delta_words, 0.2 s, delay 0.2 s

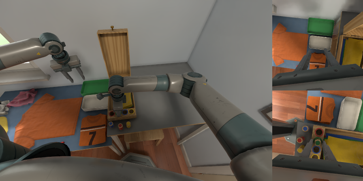R -112 607 299, -10 99 -1, -14 0 99, 42. L -379 480 468, -7 98 16, 92 0 39, 59. Base. Head 10 52. Camera 676, 0 79 61, 100 0 0

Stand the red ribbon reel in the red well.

R left 1 up 28 tipaway 0 L right 0 B500500500 E499500
